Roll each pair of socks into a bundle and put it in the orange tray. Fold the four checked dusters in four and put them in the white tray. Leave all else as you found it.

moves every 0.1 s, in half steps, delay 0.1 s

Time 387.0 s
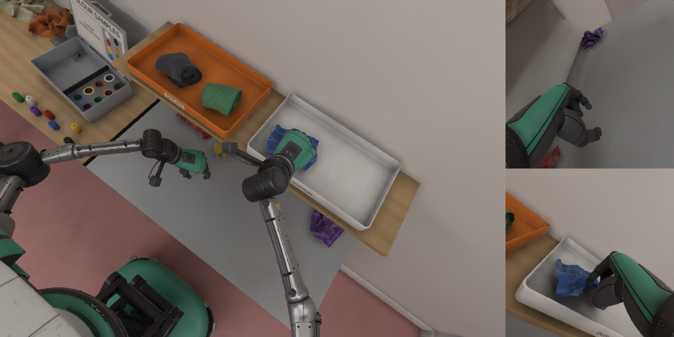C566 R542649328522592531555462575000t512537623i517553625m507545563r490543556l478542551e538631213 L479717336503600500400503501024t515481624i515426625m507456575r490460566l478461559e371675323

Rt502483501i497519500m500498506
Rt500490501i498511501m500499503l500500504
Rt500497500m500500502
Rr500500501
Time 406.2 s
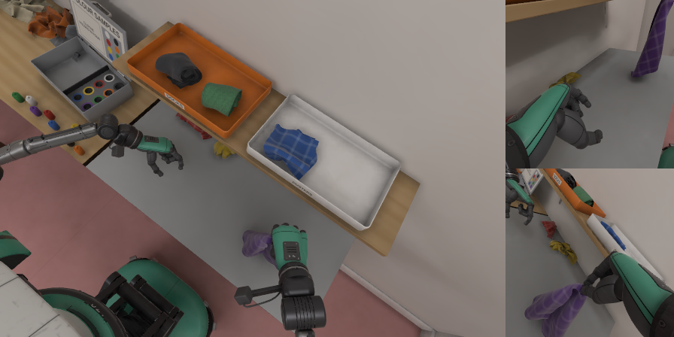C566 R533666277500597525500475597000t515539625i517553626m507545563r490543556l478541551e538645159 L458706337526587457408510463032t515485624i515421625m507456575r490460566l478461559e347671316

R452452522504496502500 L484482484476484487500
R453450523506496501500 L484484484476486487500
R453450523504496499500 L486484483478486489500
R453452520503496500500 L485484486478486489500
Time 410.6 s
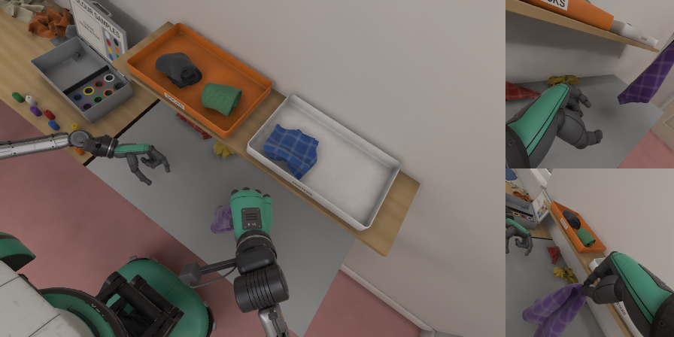C566 R510642289497595531494469595000t515539625i517553626m507545563r490543556l478541551e541631175 L451697329555557439422509438032t515485624i515421625m507456575r490460566l478461559e331660307

hold
hold
hold
hold
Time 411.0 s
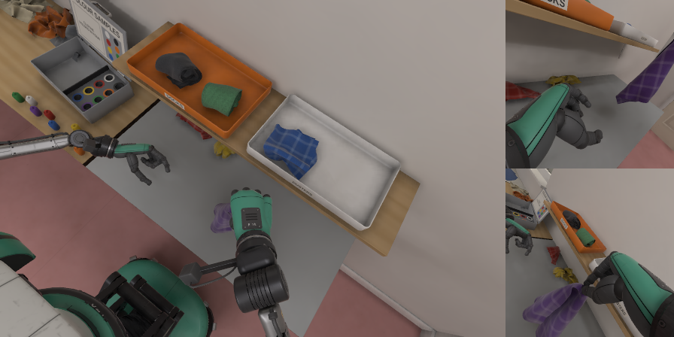C566 R510642289497595531494469595000t515539625i517553626m507545563r490543556l478541551e541631175 L451697329555557439422509438032t515485624i515421625m507456575r490460566l478461559e331660307

hold
hold
hold
hold
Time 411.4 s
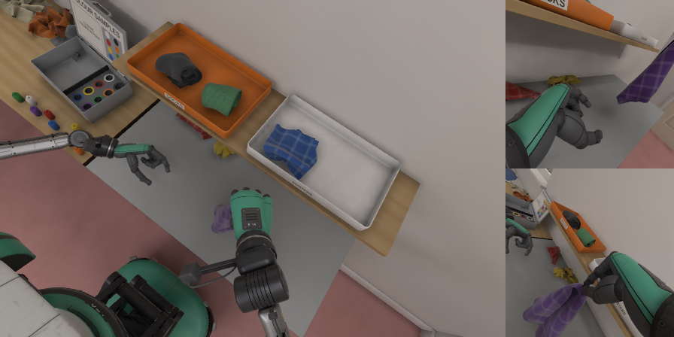C566 R510642289497595531494469595000t515539625i517553626m507545563r490543556l478541551e541631175 L451697329555557439422509438032t515485624i515421625m507456575r490460566l478461559e331660307

hold
hold
hold
hold
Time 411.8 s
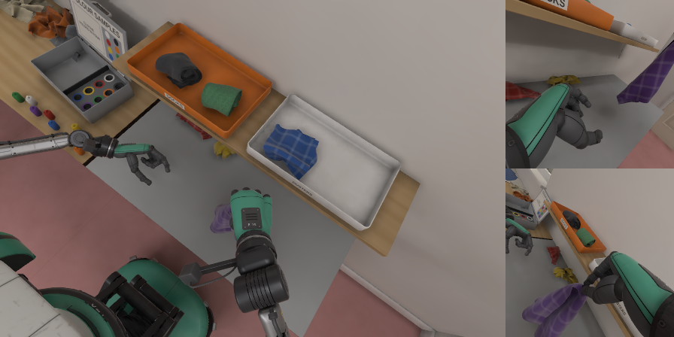C566 R510642289497595531494469595000t515539625i517553626m507545563r490543556l478541551e541631175 L451697329555557439422509438032t515485624i515421625m507456575r490460566l478461559e331660307

hold
hold
hold
hold
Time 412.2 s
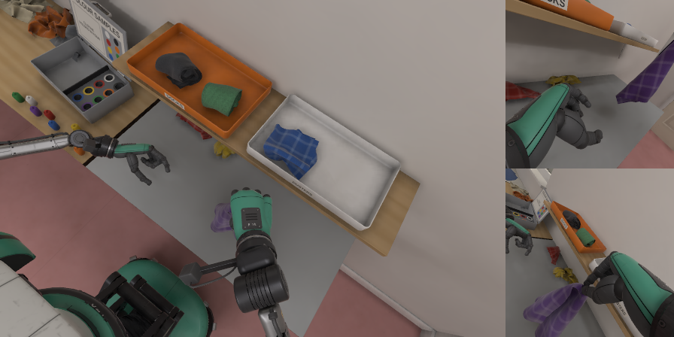C566 R510642289497595531494469595000t515539625i517553626m507545563r490543556l478541551e541631175 L451697329555557439422509438032t515485624i515421625m507456575r490460566l478461559e331660307

hold
hold
hold
hold
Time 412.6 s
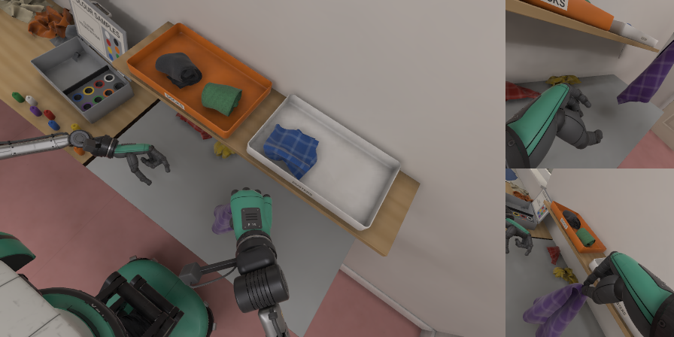C566 R510642289497595531494469595000t515539625i517553626m507545563r490543556l478541551e541631175 L451697329555557439422509438032t515485624i515421625m507456575r490460566l478461559e331660307

hold
hold
hold
hold
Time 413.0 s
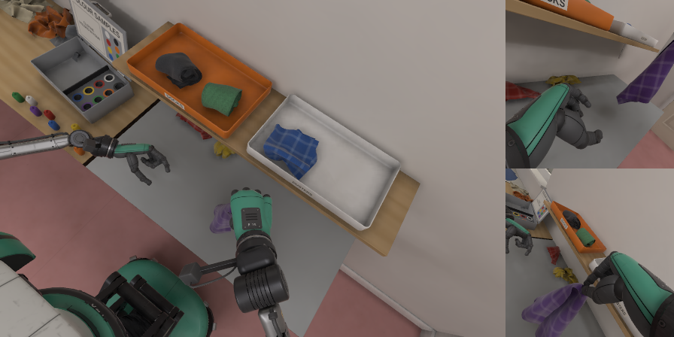C566 R510642289497595531494469595000t515539625i517553626m507545563r490543556l478541551e541631175 L451697329555557439422509438032t515485624i515421625m507456575r490460566l478461559e331660307

hold
hold
hold
hold
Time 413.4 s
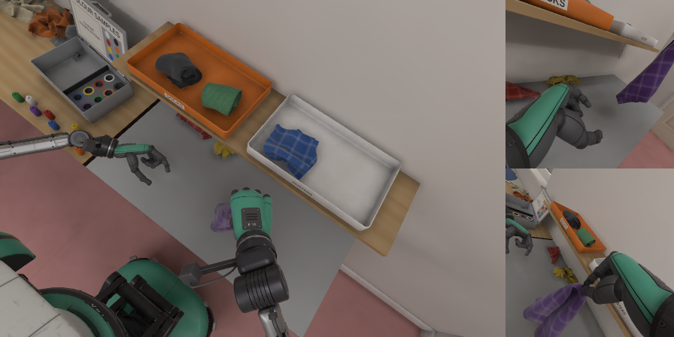C566 R510642289497595531494469595000t515539625i517553626m507545563r490543556l478541551e541631175 L451697329555557439422509438032t515485624i515421625m507456575r490460566l478461559e331660307

hold
hold
hold
hold
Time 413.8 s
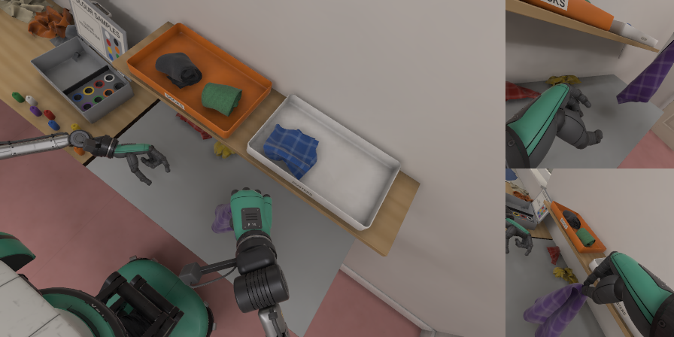C566 R510642289497595531494469595000t515539625i517553626m507545563r490543556l478541551e541631175 L451697329555557439422509438032t515485624i515421625m507456575r490460566l478461559e331660307

hold
hold
hold
R499498498500494500500
R499498498499488498500
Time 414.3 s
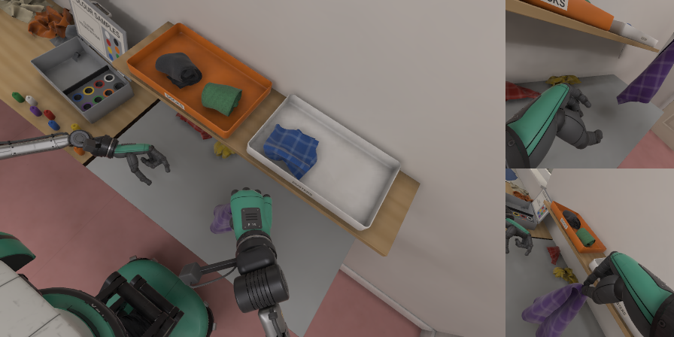C566 R510642289497595531493469595000t515539625i517553626m507545563r490543556l478541551e541631175 L451697329555557439422509438032t515485624i515421625m507456575r490460566l478461559e331660307

R499500498499484498500
R498500497499480498500
R497500495500478500500
R497500495500478500500
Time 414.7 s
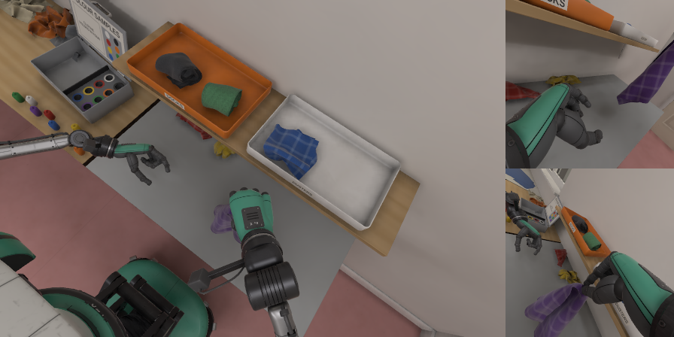C566 R509642288494595530480470593000t515539625i517553626m507545563r490543556l478541551e541632176 L451697329555557439422509438032t515485624i515421625m507456575r490460566l478461559e331660307

R498500497499478498500
R498498497499478498500
R498500497497478500500
R498498497498480501500
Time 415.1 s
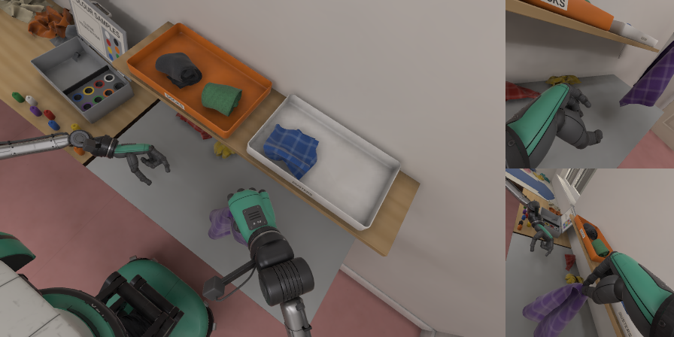C566 R509642287490596528465470589000t515539625i517553626m507545563r490543556l478541551e542634177 L451697329555557439422509438032t515485624i515421625m507456575r490460566l478461559e331660307

R497500495500480500500
R497500495499478498500
R496500498499478498500
R496500498499478498500
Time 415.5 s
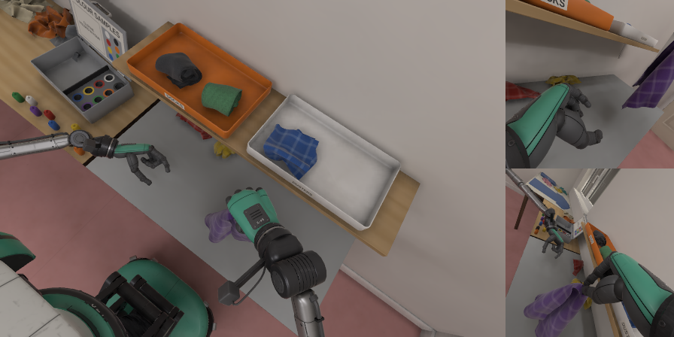C566 R508642286487596526453471583000t515539625i517553626m507545563r490543556l478541551e542635179 L451697328555557439422509438032t515485624i515421625m507456575r490460566l478461559e331660307

R498500497499478498500e500496514
R497498495497478500500
R497498495497478500500
R498500497500478500500
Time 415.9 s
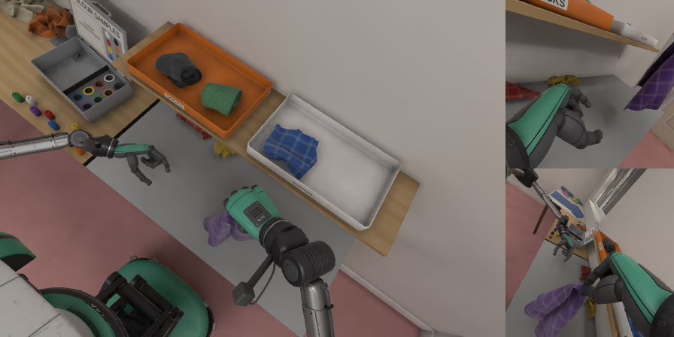C566 R507642285483596521438473573000t514539625i517553626m507545563r490543556l478541551e542634183 L451697329555557439422509438032t515485624i515421625m507456575r490460566l478461559e331660307

R496500498500480500500
R496500498499480498500
R498500497499478498500
R498500497499478498500
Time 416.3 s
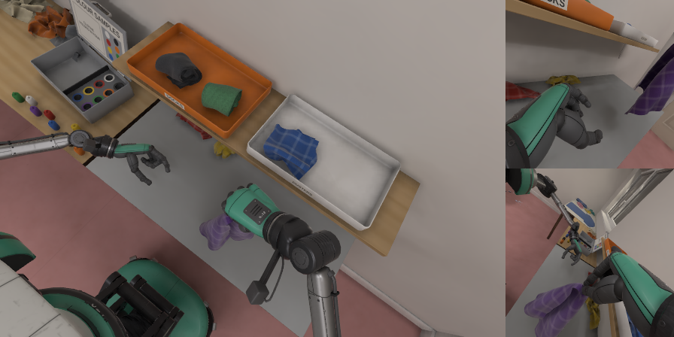C566 R506642285480596518426473562000t514539625i517553626m507545563r490543556l478541551e543635187 L451697329555557439422509438032t515485624i515421625m507456575r490460566l478461559e331660307

R495500496499478498500
R495498496497478500500
R498498497497478500500e497494519
R498500497499478498500
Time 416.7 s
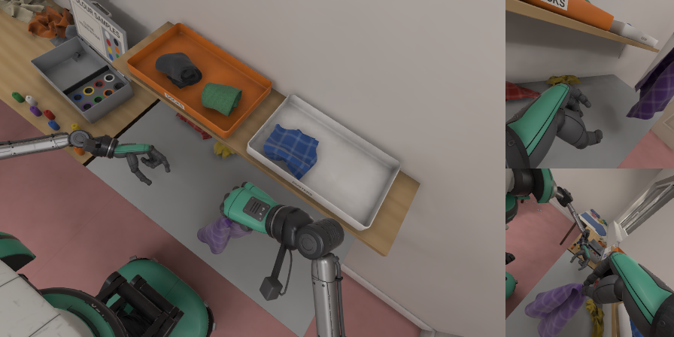C566 R505642284479597514418474551000t514539625i517553626m507545563r490543556l478541551e543635192 L451697329555557439422509438032t515485624i515421625m507456575r490460566l478461559e331660307

R495500496499478498500
R496500498499480498500
R496500498499478498500
R496500498500478500500
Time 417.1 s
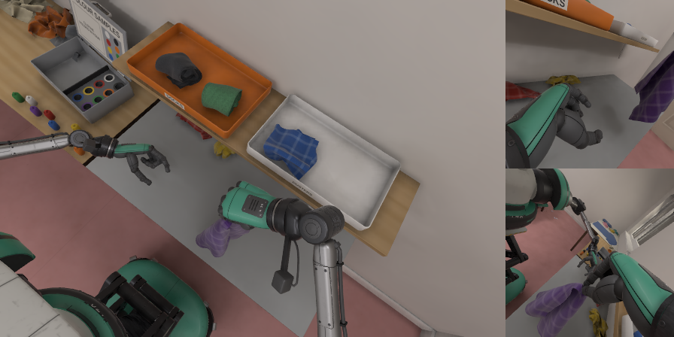C566 R505642283478597510411475537000t514539625i517553626m507545563r490543556l478541551e542634197 L451697329555557439422509438032t515485624i515421625m507456575r490460566l478461559e331660307

R496498498500482500500
R498498497499486498500
hold
hold
